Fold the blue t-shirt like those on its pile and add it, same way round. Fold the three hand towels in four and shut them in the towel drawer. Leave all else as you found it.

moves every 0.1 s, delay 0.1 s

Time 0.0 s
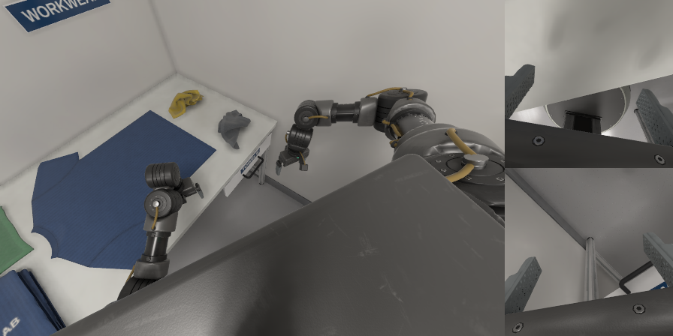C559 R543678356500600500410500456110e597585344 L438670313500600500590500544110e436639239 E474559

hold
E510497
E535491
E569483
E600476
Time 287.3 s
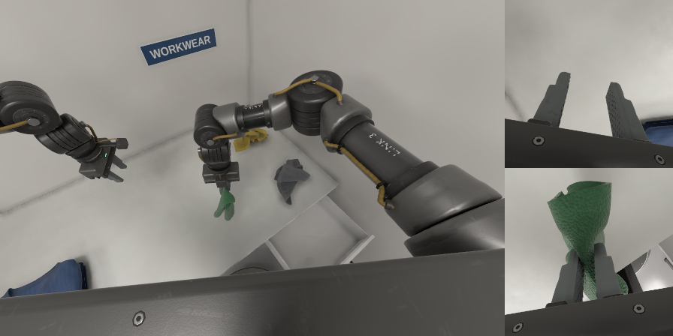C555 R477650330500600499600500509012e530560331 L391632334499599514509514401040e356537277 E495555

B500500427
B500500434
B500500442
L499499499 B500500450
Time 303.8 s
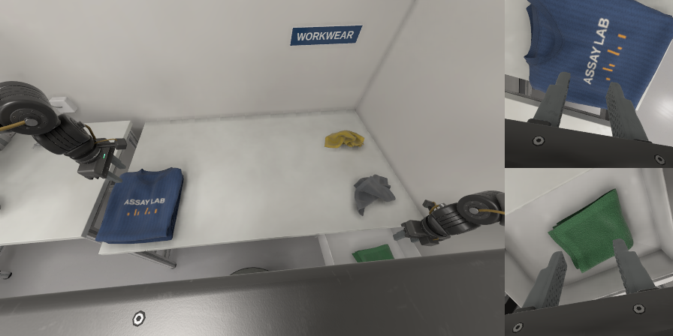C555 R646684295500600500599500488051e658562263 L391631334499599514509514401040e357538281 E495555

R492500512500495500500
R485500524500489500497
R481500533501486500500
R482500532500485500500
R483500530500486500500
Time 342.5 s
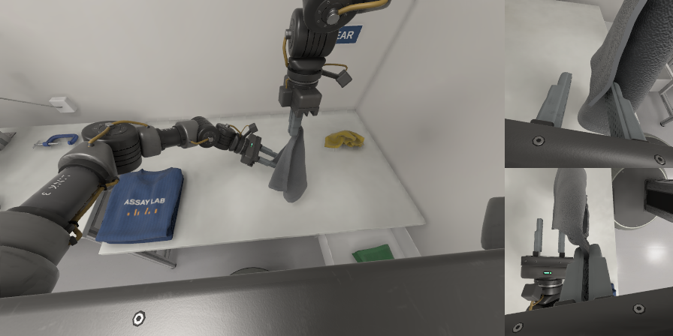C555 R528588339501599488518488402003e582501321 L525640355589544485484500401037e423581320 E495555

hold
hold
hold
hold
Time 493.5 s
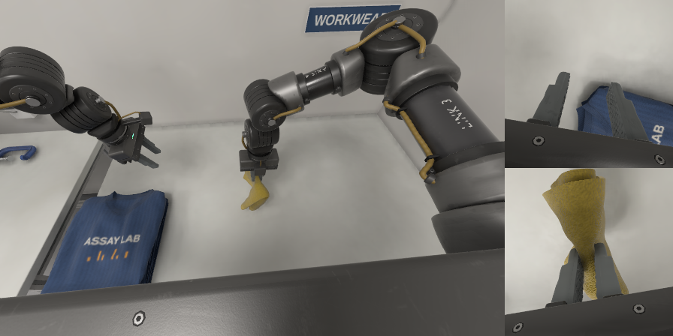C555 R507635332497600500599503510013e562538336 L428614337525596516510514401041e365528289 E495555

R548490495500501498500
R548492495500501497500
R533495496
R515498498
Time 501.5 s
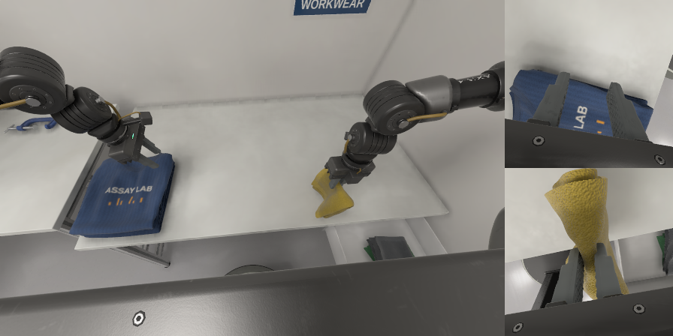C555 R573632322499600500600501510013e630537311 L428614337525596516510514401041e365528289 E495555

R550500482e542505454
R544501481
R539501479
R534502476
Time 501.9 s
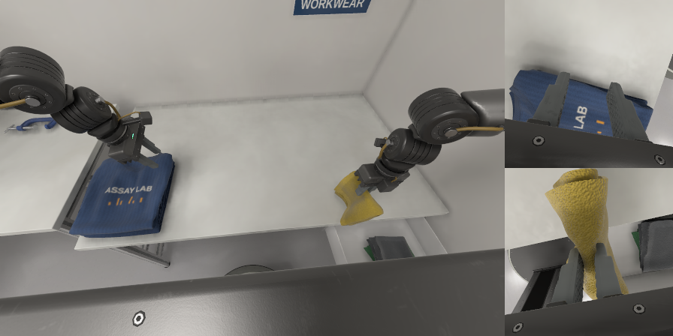C555 R591632315499600500600501510013e645539293 L428614337525596516510514401041e365528289 E495555

R531503473
R528505469
R527506465
R526508462
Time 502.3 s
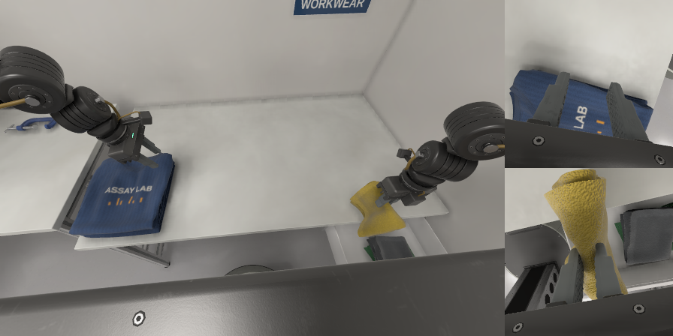C555 R602633306500600500600500510013e652543280 L428614337525596516510514401041e365528289 E495555

R525510461
R522512463
R519513466
R516512472
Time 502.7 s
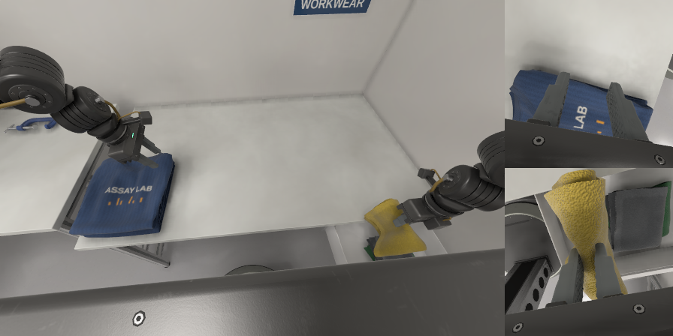C555 R611636292500600500600500510013e659551260 L428614337525596516510514401041e365528289 E495555

R513512478e503507469
R509513484e503500478
R507514488e502496486
R505515491500500501500e501497488
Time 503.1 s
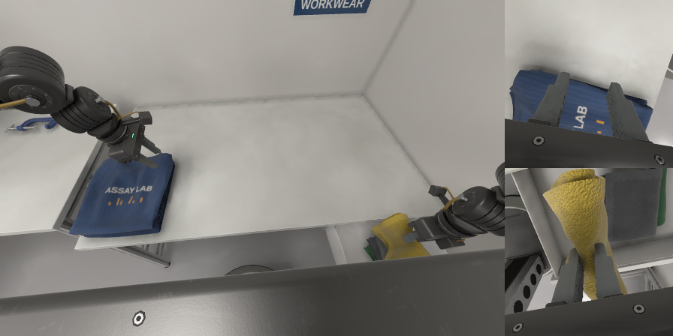C555 R616642283500600500600500510013e661555246 L428614337525596516510514402041e365528289 E495555

R504516492
R503518493500500501500
R503519493500500501500
R503519494
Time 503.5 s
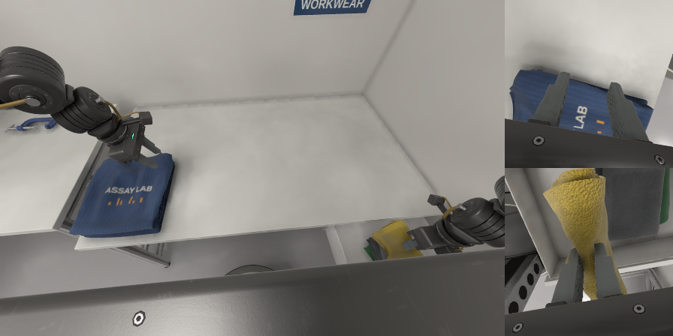C555 R618647280499600500600501510013e661555244 L428614337525596516510514402041e365528289 E495555

R503519495500500501500
R503518497
R504518498500500501500
R506517500500500502500e501498501
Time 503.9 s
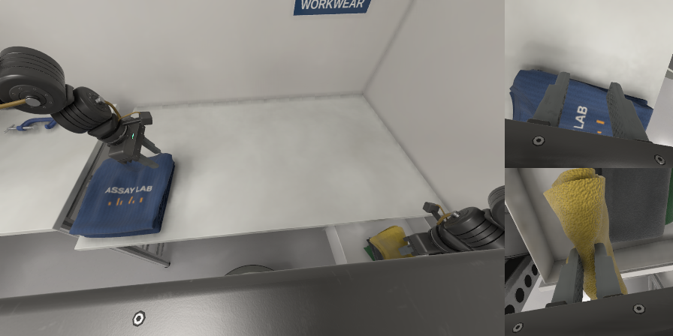C555 R619655278498600499600502510013e661555244 L428614337525596516510514402041e365528289 E495555

R508516500500500503500e500497501
R510515501e501496501
R511515501500500503500
R512514502500500503500
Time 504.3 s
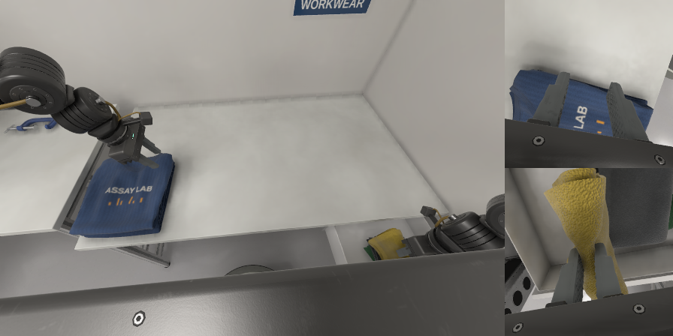C555 R622662278495600499599505510013e661554245 L428614337525596516510514401041e365528289 E495555

R513514502500500503500
R514513501
R514512501500500502500
R515511501500500502500
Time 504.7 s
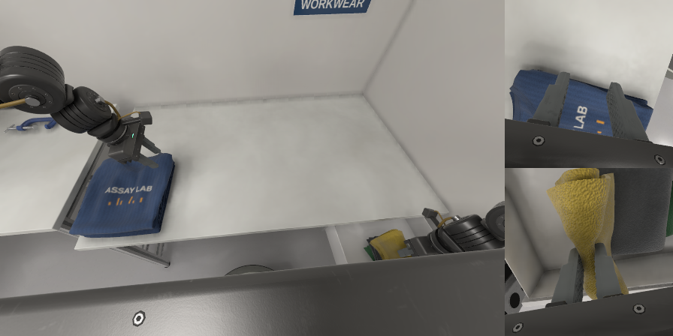C555 R627667279492600499599508509013e661554245 L428614337525596516510514402041e365528289 E495555

R515510501500500503500
R516510501
R516510501500500502500
R515510502500500502500e501500508
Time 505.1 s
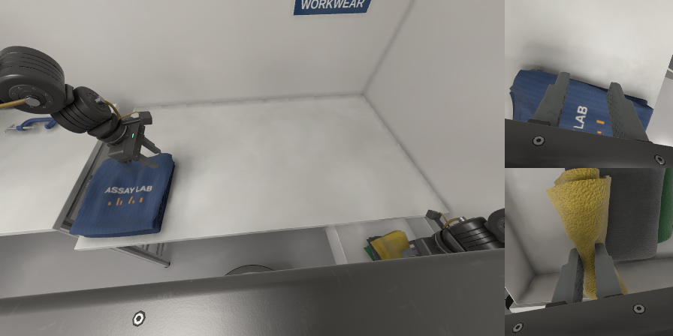C555 R633671279489599499599511509013e661554246 L428614337525596516510514402041e365528289 E495555

R515511502500499502500e500499509
R514511501
R513512501
R513512501
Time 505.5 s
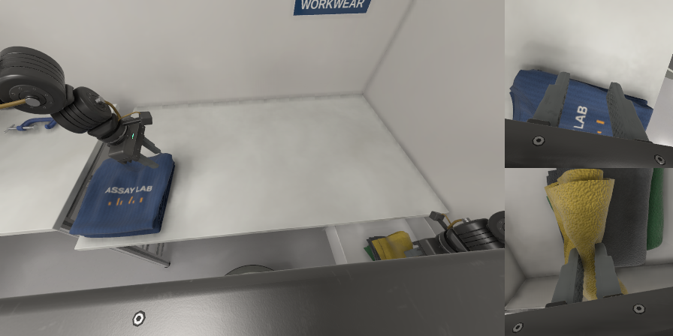C555 R639676280487599499599513510013e660555249 L428614337525596516510514401041e365528289 E495555

R512512502
R512512501
R511513501500500499500
R511513501
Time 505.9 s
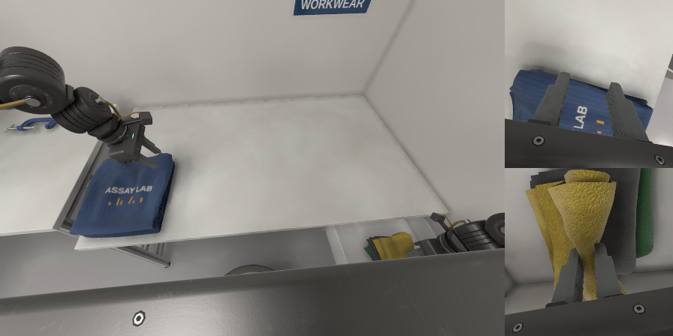C555 R643680280487599498599513510013e660557253 L428614337525596516510514402041e365528289 E495555

R510512501
R507508500
hold
hold
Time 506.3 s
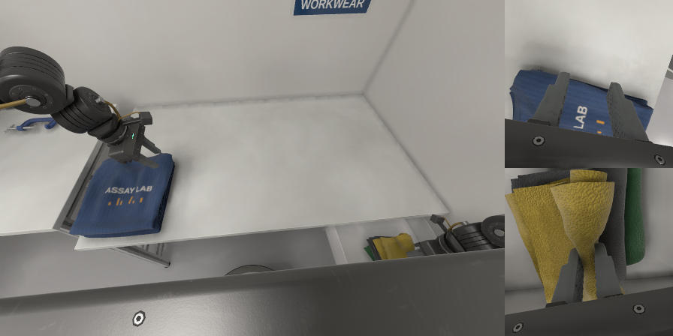C555 R646684280488599498599512510013e659558255 L428614337525596516510514401041e365528289 E495555

hold
R501505500
R502511500
R503514500500500499500
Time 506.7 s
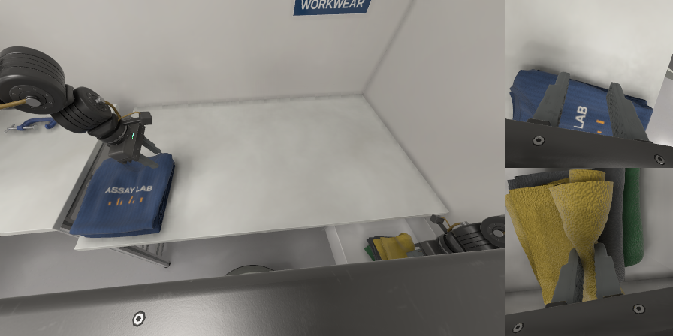C555 R647686280488599499599512510013e659559257 L428614337525596516510514402041e365528289 E495555

R503512501
R502509500
R501508500501500499506e498508502
R501506500
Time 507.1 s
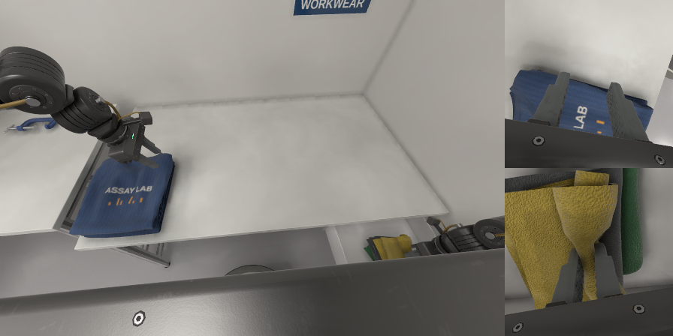C555 R648690281489599499599511510013e658562260 L428614337525596516510514401041e365528289 E495555

R502505499500500498510
R501503501500500498506
R501502501500500497507
R502501500
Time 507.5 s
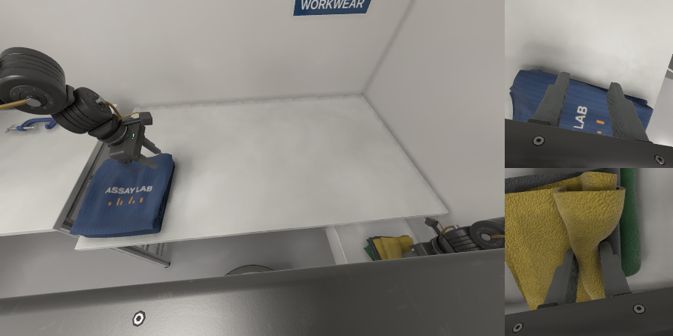C555 R648692281492600499599508510021e658563260 L428614337525596516510514402041e365529289 E495555

R504500500500500498520
R507499500500500498500
R508499501501500498511
R507499501501500498500
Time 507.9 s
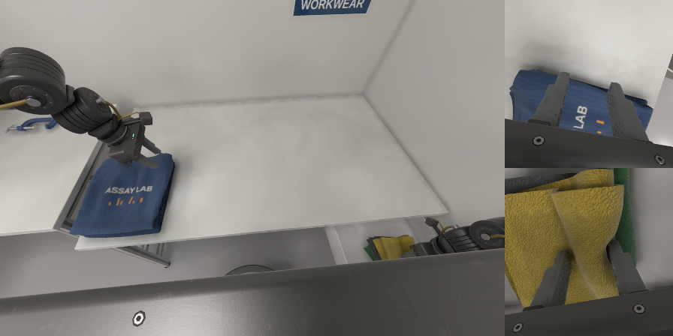C555 R651692281495600500599505510052e658563260 L428614337525596516510514401041e365529289 E495555

R505498501500500498500
R503495500500500498500
R502491500
R501485500500500498500
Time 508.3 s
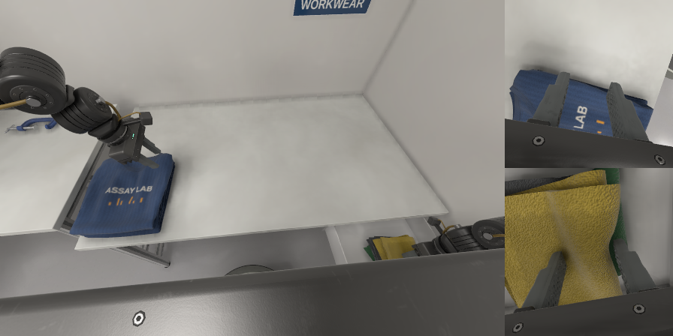C555 R652691281497600500599503510052e658563259 L428614337525596516510514401041e365529289 E495555

R501479501
R500475502
R500472502500500499503
R500472503
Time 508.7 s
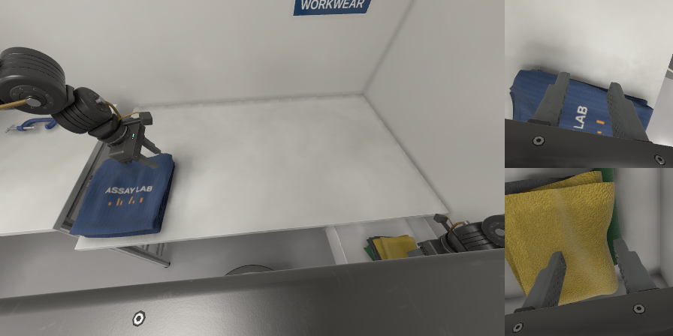C555 R652683281498600500600502510052e660558255 L428614337525596516510514402041e365529289 E495555

R499472502500500499500
R499473503500502499500
R497474505500503499500
R495475508500504500500e501494487
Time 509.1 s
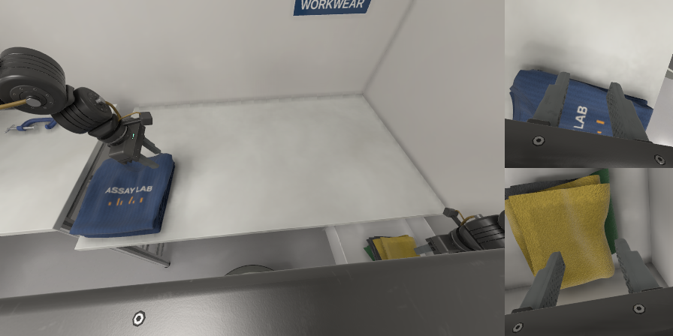C555 R652672283500600500600500508055e660552248 L428614337525596516510514401041e365529289 E495555

R492475510500504500503e501496489
R490474513500504500500e501498493
R488473515500504500500e500498497
R487474516499505500500
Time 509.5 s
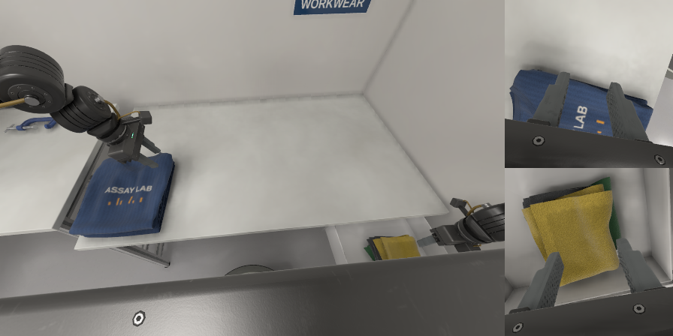C555 R648661287500600501600500503058e661550243 L428614337525596516510514402041e365528289 E495555

R485473518499505500500
R483473519500504500500
R484474519500504500503
R489482513
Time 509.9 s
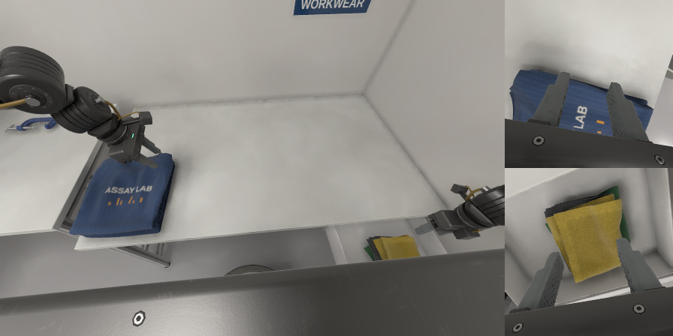C555 R643651294500600501600500497058e661550245 L428614337525596516510514401041e365528289 E495555

hold
hold
hold
hold
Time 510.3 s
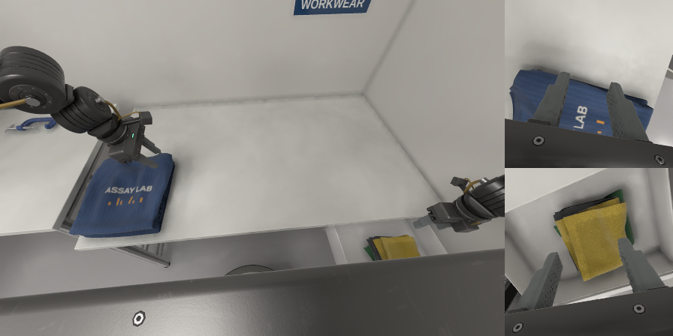C555 R641649296500600500600500496061e661550246 L428614337525596516510514401041e365528289 E495555

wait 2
R500496500e500497500 L500496500e500496500
R500489500e500490500 L500489500e500489500
R500481500e500482500 L500481500e500481500
R500474500e500476499 L500474499e500476499
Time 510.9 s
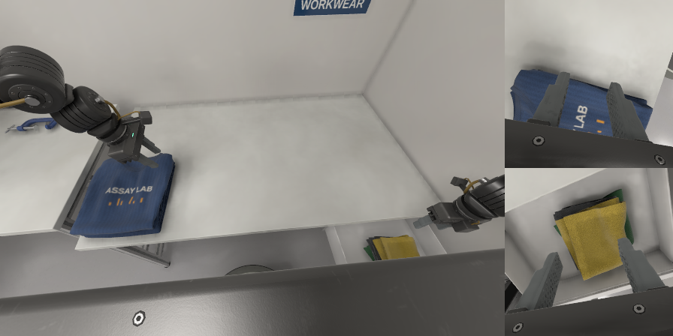C555 R641648296500600500600500496061e661550246 L428614337525596516510514401041e365528289 E495555

R500471500e500476498 L500472499e500475499
R500473500e500477498 L500473500e500475499
R500476500e500478499 L500476500e500476500
R500478500e500477501 L500477500e500477500
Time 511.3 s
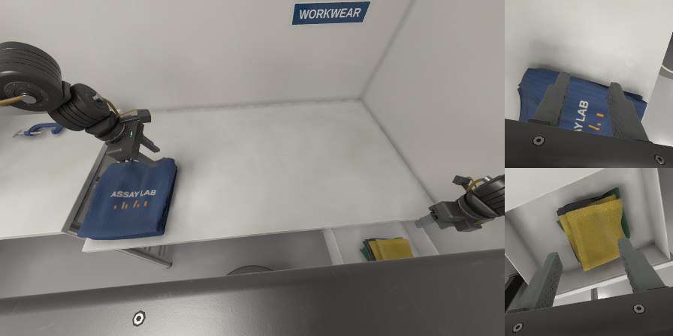C555 R641647296500600500600500496061e661549246 L428612337525596516510514402041e365526289 E495555

R500478500e500477501 L500477500e500477500
R500478500e500477501 L500478500e500478500
R499477500e500478500 L499478500e500478500
R500478500e500478500 L500478500e500478500
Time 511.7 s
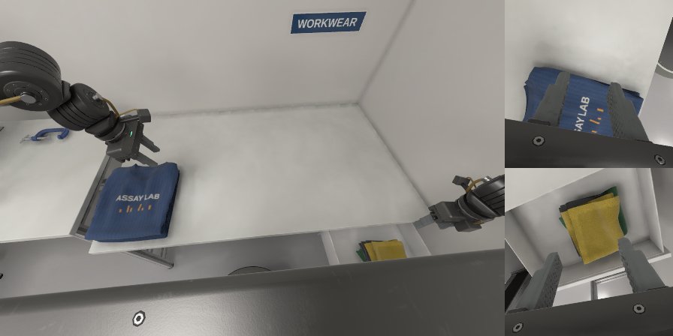C555 R641647296500600500600500496061e661550246 L428612337525596516510514401041e365527289 E495555

R500478500e500478500 L500478500e500478500
R500481500e500478501 L500480500e500479501
R500485500e500480502 L500485500e500482502
hold
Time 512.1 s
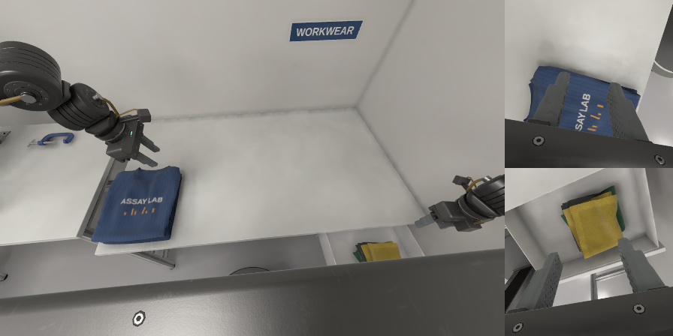C555 R641648296500600500600500496061e661549246 L428612337525596516510514401041e365527289 E495555

hold
hold
hold
hold
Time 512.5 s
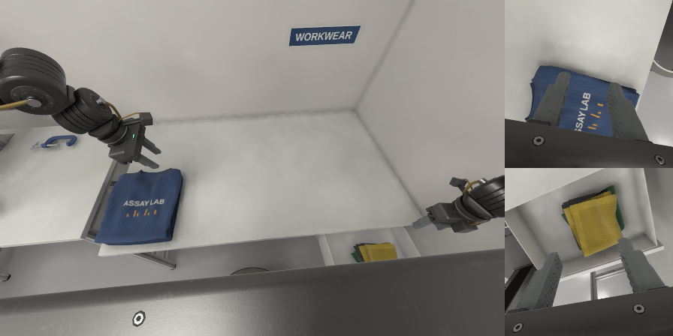C555 R641649296500600500600500496061e661550246 L428614337525596516510514401041e365529289 E495555

R499501499500501500497
R496509495501505501500
R492520491502510501500
R491526487502513501500
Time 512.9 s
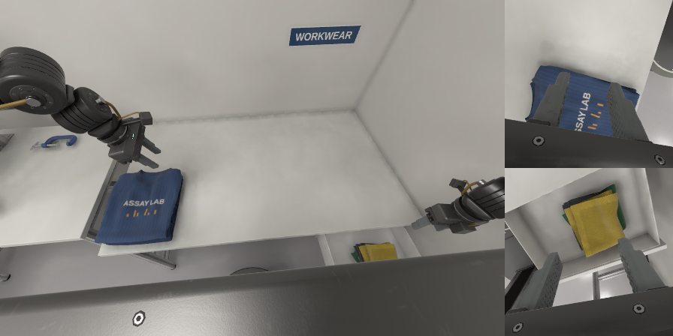C555 R640652294500600501599501490058e661551246 L428614337525596516510514401041e365529289 E495555

R490528486503514501495
R491527485503514501500
R492526484503514501497
R493525483503514501500
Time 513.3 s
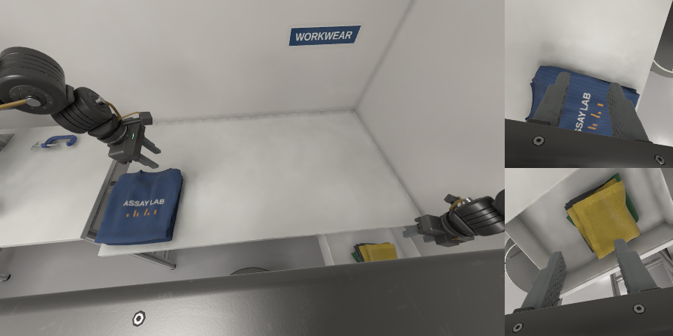C555 R637662290499600504597502474050e661551246 L428614337525596516510514402041e365529289 E495555

R494524482503515501500
R495524480503515501500
R496523480503514501495
R497522479503514501500
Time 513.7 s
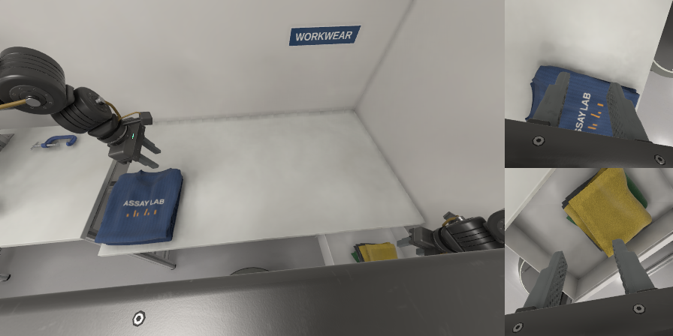C555 R635671283499600508590504456045e661552247 L428614337525596516510514401041e365529289 E495555

R498521479503514502500
R499520477503515502500
R500519476503516503496
R500518474504517503500
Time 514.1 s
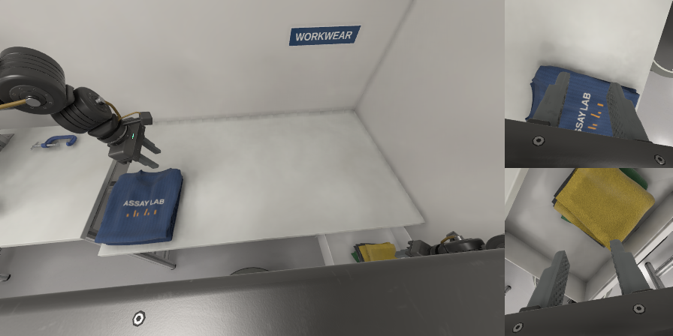C555 R634679275499599511580508441041e660554248 L428614337525596516510514401041e365529289 E495555

R501517471504517503500
R501517469504517503500
R501516469504517504497
R502516469504517504500e497519506
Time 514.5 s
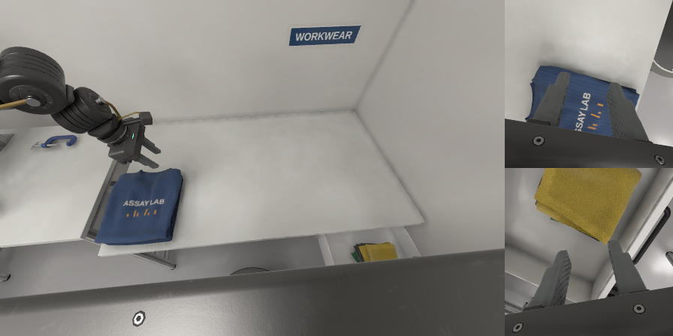C555 R635687262497598517562515423038e660559251 L428614337525596516510514402041e365529289 E495555

R502516469504516503500e497522503
R502516469504516503500e496527499
R502516469505516503500e495530496
R502516470506515504500e494532494
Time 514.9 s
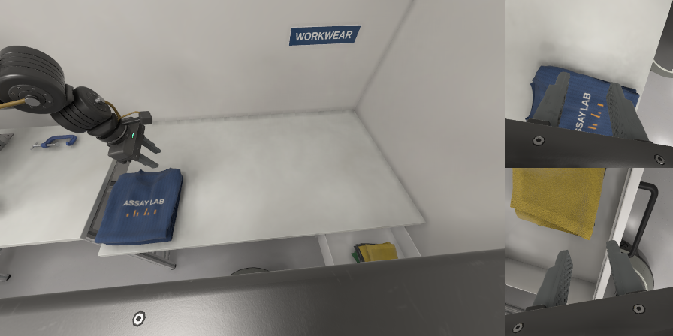C555 R635692252497597522546521414038e659565251 L428614337525596516510514402041e365528289 E495555

R503515471507512504497
R503515471508510504500
R503514471508509504500e490536481
R503514473509509504500e489535477
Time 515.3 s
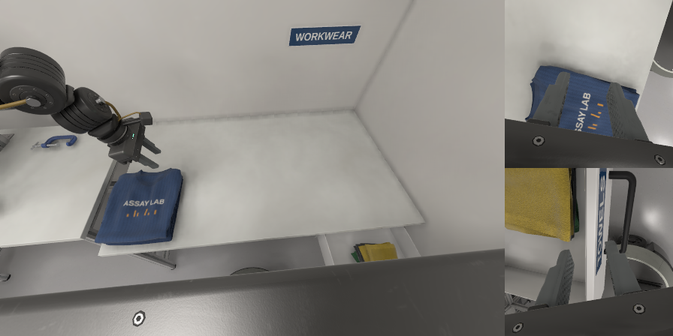C555 R636698242496595531531531410035e657578249 L428614337525596516510514401041e365529289 E495555

R503514475509509504500
R502515479509509504500
R502516483508509504500
R501518487508507503500
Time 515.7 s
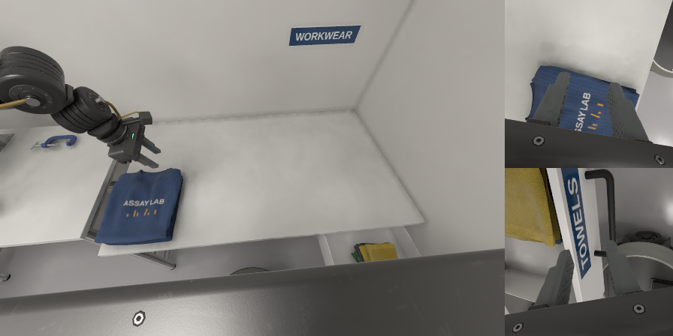C555 R638703233495591542518542411035e652590240 L428614337525596516510514402041e365528289 E495555

R500520491507505502500
R500522493507503502500e481525472
R501524494507503502500
R501526495507502501500
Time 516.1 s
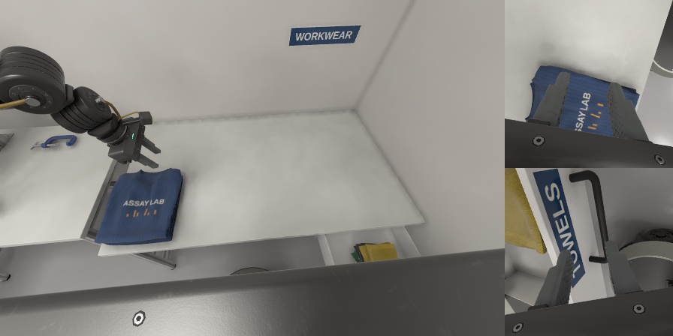C555 R638711229494586551511551415035e645601230 L428614337525596516510514401041e365529289 E495555

R500525497506502501500
R500517499504502501500
hold
hold
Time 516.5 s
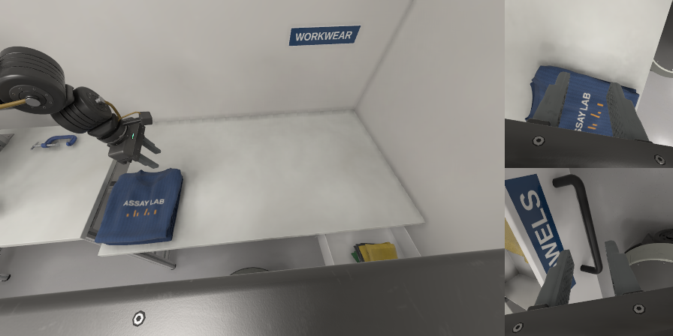C555 R638719228494582557508557419035e636611220 L428614337525596516510514402041e365529289 E495555

hold
hold
R499512508
R498523516
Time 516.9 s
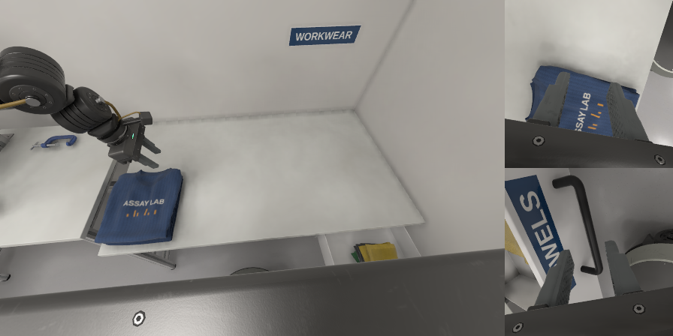C555 R638719228494582557507557418035e636611220 L428614337525596516510514401041e365529289 E495555

R497529521
R499525518
R499521514
R499517512
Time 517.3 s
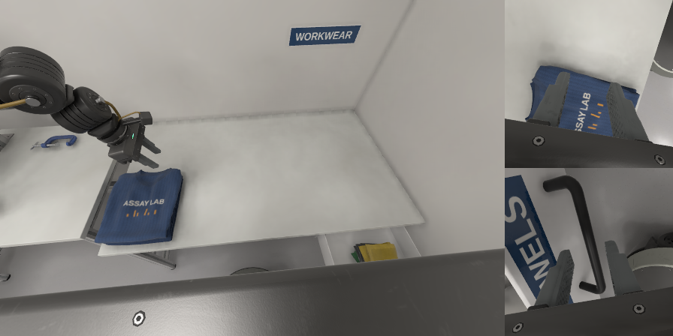C555 R637729236494582557507557418035e628618219 L428614337525596516510514401041e365528289 E495555

R499512508
R499508506
R500504503
hold
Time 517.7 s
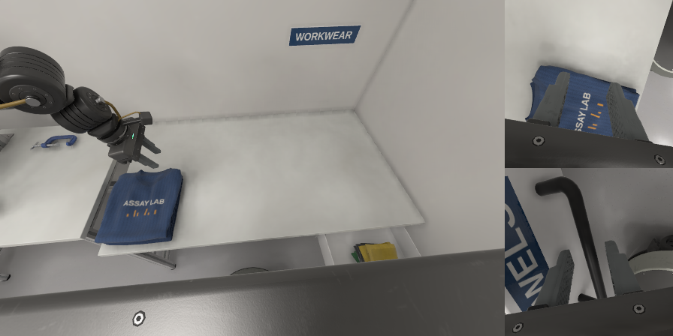C555 R637733239494582557507557418035e625621220 L428614337525596516510514402041e365529289 E495555

hold
R500500499500500500465
hold
hold
hold
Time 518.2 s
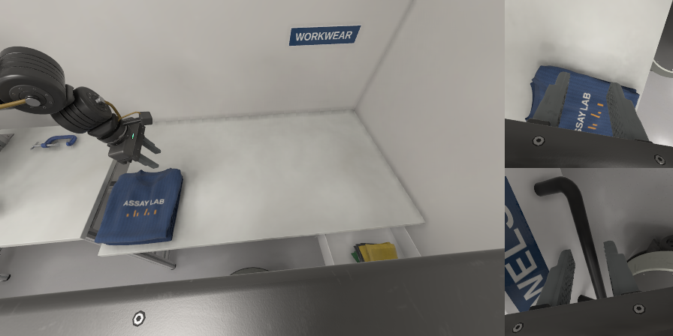C555 R637733238494582557507557418018e625621219 L428614337525596516510514402041e365529289 E495555

hold
hold
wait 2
R500499503
R500499506
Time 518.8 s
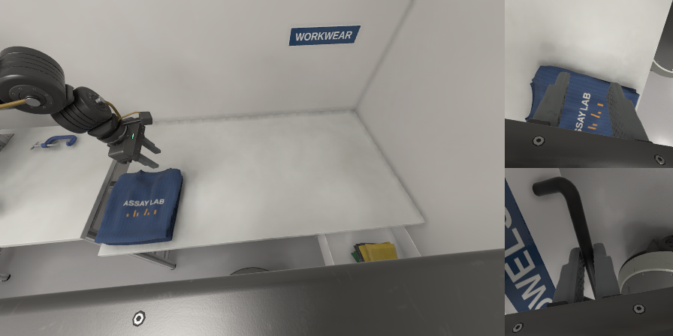C555 R637733238494582557508557418012e625621219 L428614337525596516510514402041e365529289 E495555

R499499509
R499499510
R499499511
R499499512
